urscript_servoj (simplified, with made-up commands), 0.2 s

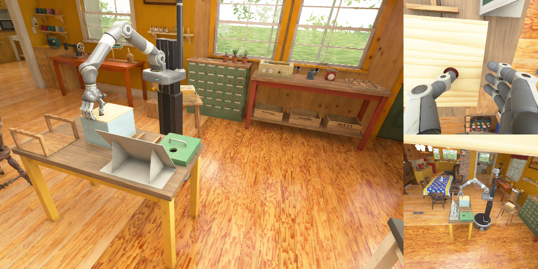R joints 0 49 6 79 -22 57 -18, 723 53 236, 5 1 -100, 98 20 5, 66, tips 0 -46 176, 30 44 178, 0 44 178, -30 44 178. Torso joints 865. Base. Camera 1463 1311 844, -75 -44 -49, -53 85 4
servoj([-0.0076, 0.8607, 0.1123, 1.3841, -0.3761, 0.9939, -0.3201])
rq_move(144)
set_thumb([0.000, -0.046, 0.176])
set_index([0.030, 0.044, 0.178])
set_middle([0.000, 0.044, 0.178])
set_ring([-0.030, 0.044, 0.178])
set_torso([0.865])
set_base([0.000, 0.000, 0.0000])

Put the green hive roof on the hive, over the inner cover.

servoj([-0.0200, 0.8083, 0.1138, 1.4110, -0.3758, 1.0035, -0.3094])
rq_move(182)
set_thumb([0.000, -0.034, 0.176])
set_index([0.030, 0.032, 0.178])
set_middle([0.000, 0.032, 0.178])
set_ring([-0.030, 0.032, 0.178])
set_base([0.000, 0.000, 0.0002])
